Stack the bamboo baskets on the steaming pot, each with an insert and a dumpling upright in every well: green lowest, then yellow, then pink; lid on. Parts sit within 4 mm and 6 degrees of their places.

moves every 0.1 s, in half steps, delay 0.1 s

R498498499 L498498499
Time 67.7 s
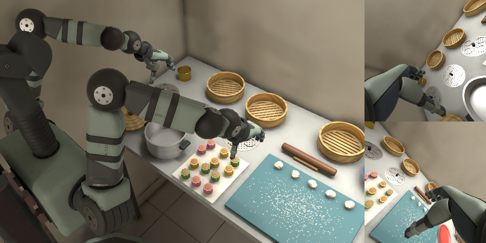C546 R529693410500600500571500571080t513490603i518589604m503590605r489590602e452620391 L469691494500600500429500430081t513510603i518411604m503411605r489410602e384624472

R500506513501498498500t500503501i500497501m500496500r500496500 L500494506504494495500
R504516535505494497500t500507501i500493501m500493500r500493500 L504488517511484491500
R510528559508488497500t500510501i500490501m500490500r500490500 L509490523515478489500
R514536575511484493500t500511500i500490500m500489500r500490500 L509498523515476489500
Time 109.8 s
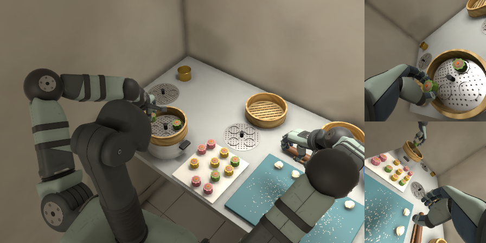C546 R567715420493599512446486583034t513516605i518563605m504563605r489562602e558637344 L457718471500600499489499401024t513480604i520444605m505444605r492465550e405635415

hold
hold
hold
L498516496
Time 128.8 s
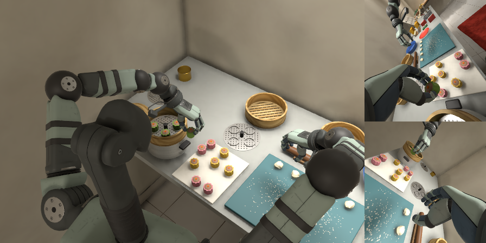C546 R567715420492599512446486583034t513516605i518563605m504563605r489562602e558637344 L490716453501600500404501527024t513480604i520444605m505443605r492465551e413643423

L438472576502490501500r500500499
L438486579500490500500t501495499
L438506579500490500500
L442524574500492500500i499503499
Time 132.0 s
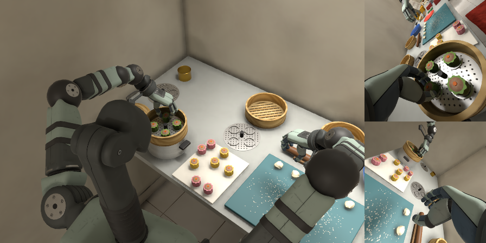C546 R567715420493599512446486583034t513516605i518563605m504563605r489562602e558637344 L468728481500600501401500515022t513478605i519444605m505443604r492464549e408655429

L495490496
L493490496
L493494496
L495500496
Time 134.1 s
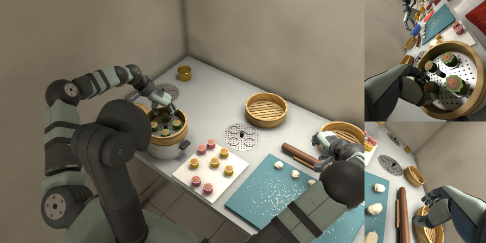C546 R594726430500596529490471595038t513514605i518565605m504565605r489565602e567649345 L467727481500600500401500515034t512484604i519438605m505437605r492465549e407655429

R566526522511534502500 L494456498500496500500r500501504
R563528522513534500500 L486460501500490497500
R551528517511530499500 L466472505501480496500t500501500
R538524514508524499500 L448482511501470496500m500499500
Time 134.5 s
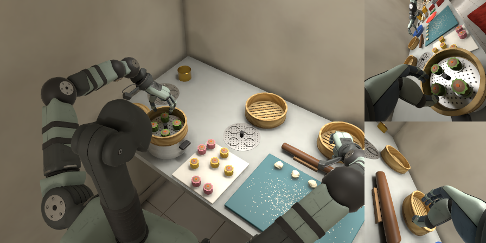C546 R609732436507593536515463592038t513514605i518565605m504565605r489565602e570658348 L466719481501600500401501511043t512488604i520433605m505433605r492466555e405651427

R520514507506516500500 L440488515502466494500
L439490513502464494500e442504485
L440490512501464493500e443506483
L440490515501464493500e449504480
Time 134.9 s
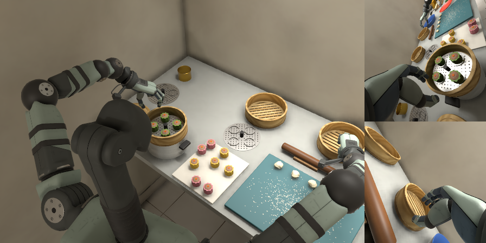C546 R615735438512591539526459588038t513514605i518565605m504565605r489565602e571663350 L454716484505600502401505487044t512489604i520433605m505432605r492466555e392649422

L440492515502464494500e454506479
L441494513501464496500
L440494512501464496500
L441494513502466494500
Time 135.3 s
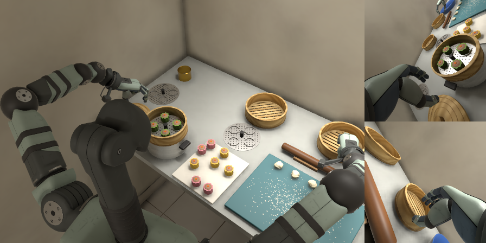C546 R614735438512591539526459588038t513514605i518565605m504565605r489565602e571663350 L442715488509600505408510461044t512489604i520433605m505432605r492466555e381650417

L448500511502468494500
L458506509501474496500
L476504503501486498500
L493500499
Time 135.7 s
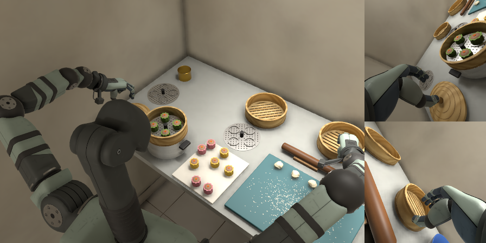C546 R614735438512591539526459588038t513514605i518565605m504565605r489565602e571663350 L431715491512599508421514441044t512489604i520432605m505432605r492466555e373653412

hold
hold
hold
hold
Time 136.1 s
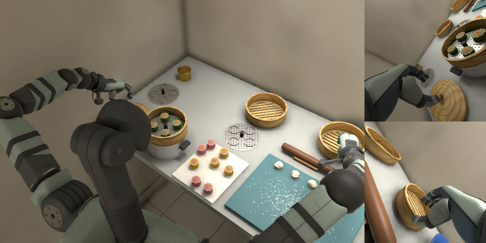C546 R614735438512591539526459588038t513514605i518565605m504565605r489565602e571663350 L430715491511599509422514439044t512489604i520432605m505432605r492466555e372653412

hold
hold
R501498496
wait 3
R506512502t500504500i500497500m500497500r501496500
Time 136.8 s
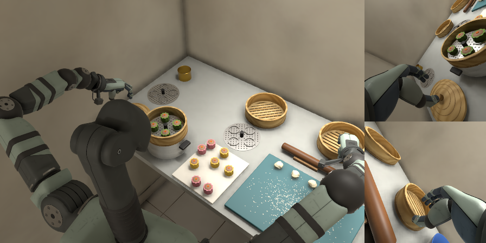C546 R615735438512591539526459588038t513514605i518565605m504565605r489565602e571662350 L430715491511599509422514440044t512489604i520432605m505432605r492466555e372653412

R510526506t500506500i500495500m500495500r501495500
R507540504r500495500
R503546500t500505500i500495500m500495500r500495500
R500544497t500504500i500495500m500495500r500495500
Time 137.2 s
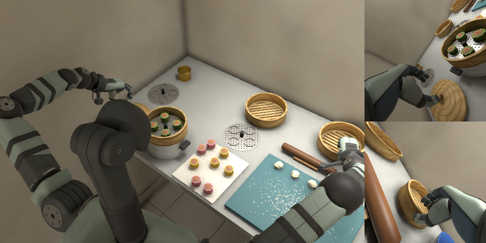C546 R616742439512591539526459588028t513519605i518560605m504560605r490560602e572668352 L430715491511599509422514440044t512489604i520432605m505432605r492466555e372653412

R498534496500500500500t500504500i500495500m500495500r500495500
R497520497t500504500i500495500m500495500r500495500
R498506499t500504500i500495500m500495500r500495500
Rt500504500i500495500m500495500r500495500
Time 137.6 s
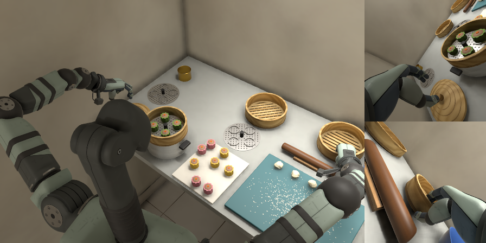C546 R616748439512591539526460588017t513524605i518554605m504554605r490554602e572674354 L430715491511599509422514440044t512489604i520432605m505432605r492466555e372653412

Rt500505500i500495500m500495500r500495500
Rt500505500i500495500m500495500r500495500
Rt500505500i500495500m500495500r500494500
Rt500505500i500495500m500495500r500494500
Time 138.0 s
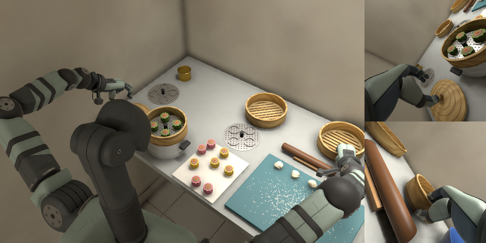C546 R616748439512591539526460588007t513529605i518548606m504548605r490548602e572674354 L430715491511599509422514440044t512489604i520433605m505432605r492466555e372653412

Rt500501500i500499500m500495500r500497500
Rt500506498i500497499m500500499r500498499
Rt501512496i500495498m500500499r500498499
Rt501517493i499491496m500499498r500498499
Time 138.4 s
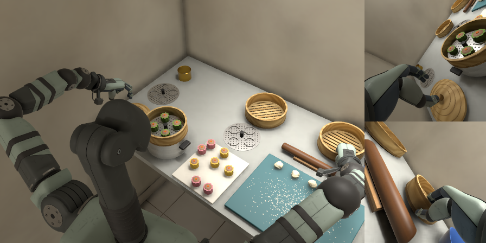C546 R616748439512592539526460588004t513529605i518547606m504545605r489545603e572674354 L430715491511599509422514440044t512489604i520432605m505432605r492466555e372653412

Rm500497499
Rr501497499
Rt501515495m500497499
hold
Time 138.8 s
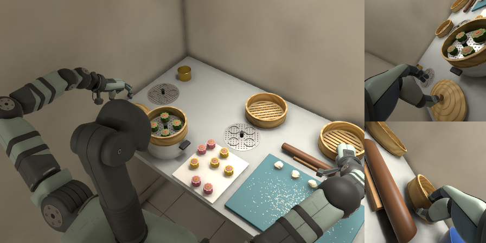C546 R616748439511592538526460588002t513531604i517546605m504545605r489545603e572674354 L430715491511599509422514440044t512489604i520432605m505432605r492466555e372653412

hold
R500478497
R498462499502498501500
R490454499503496500500
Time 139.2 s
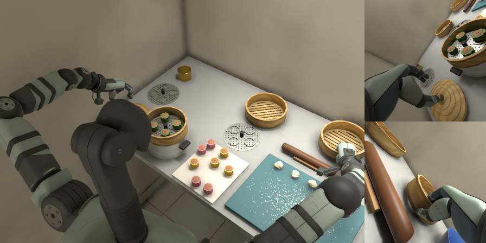C546 R616746439511592539526460588002t513531605i517546605m504545605r490545603e572673353 L430715491511599509422514440044t512489604i520432605m505432605r492466555e372653412

R476456500503492500500
R451454505500486500500
R428456507500480500500
R413456510500476500500
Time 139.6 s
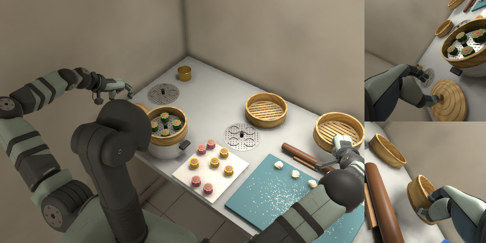C546 R609737440508591540518459590002t513531605i517546605m504545605r490544603e571664352 L430715491511599509422514440044t512489604i520432605m505432605r492466555e372653412

R406458511500476500500
R403460512500476500500
R399462511502474501500
R399464511502474501500
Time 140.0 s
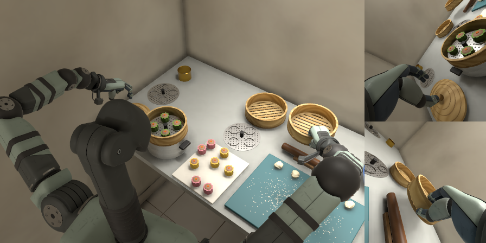C546 R588728443501592540502460591002t513531605i517546605m504545605r490544603e566654352 L430715491511599509422514440044t512489604i520432605m505432605r492466555e372653412

R402466510500474500500
R400468512500474500500e478476507
R400468512502474501500e477480509
R400470512502474501500e473482513
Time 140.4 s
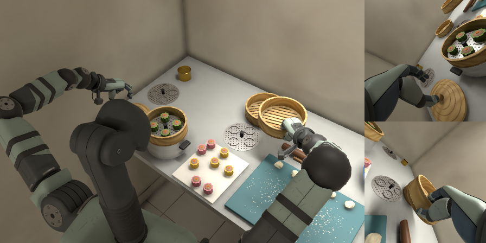C546 R566721445493592540484460590002t513531605i517546605m504545605r490544603e560646353 L430715491511599509422514440044t512489604i520432605m505432605r492466555e372653412

R397472512500474500500
R397472512503474500500
R399474511502476501500
R399474511502476501500
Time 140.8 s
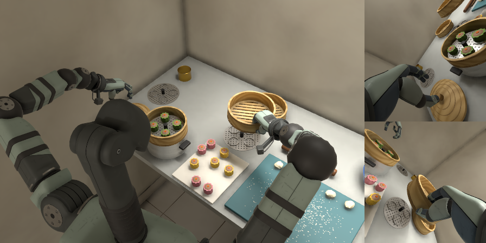C546 R543716448485591538467459585002t513531605i517546605m504545605r490544603e553641356 L430715491511599509422514440044t512489604i520432605m505432605r492466555e372653412

R397474512502474501500
R399478513502474501500
R400480512500474500500
R399482511500474500500
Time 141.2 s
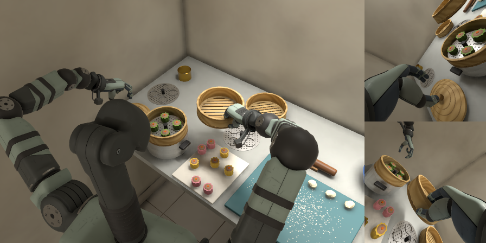C546 R518711452477591534450460576002t513531605i517546605m504545605r490544603e543639361 L430715491511599509422514440044t512489604i520432605m505432605r492466555e372653412

R397482512502476501500
R397486512502476501500
R399492511502474501500t500515494r500497498
R404500510502476501500
